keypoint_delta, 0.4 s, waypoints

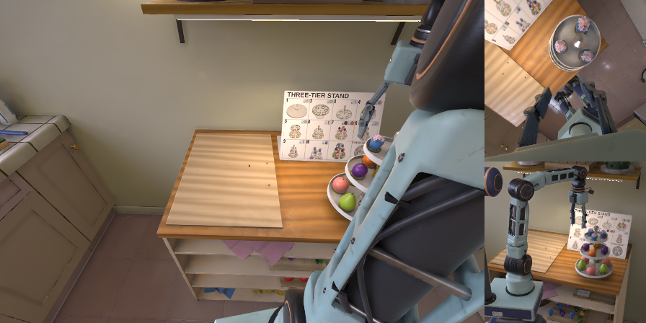R 328 268 395, 1 100 1, 86 -1 -50, 70. Base. Camera 620, 0 67 74, 100 0 0

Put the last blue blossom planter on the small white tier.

R441488495475500497521500499 B501500500
